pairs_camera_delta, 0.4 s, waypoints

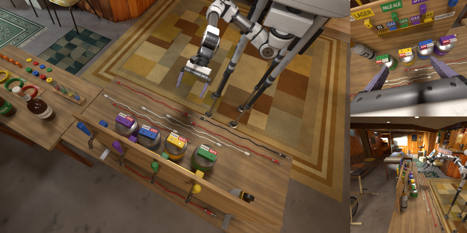R 68 -125 813, -36 87 35, -89 -43 16, 110. Base. Camera 1085, 5 -47 -88

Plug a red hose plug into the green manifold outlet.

position x=+0 y=+0 z=+0 | base forward=+7 left=+13 turn_left=-0.3
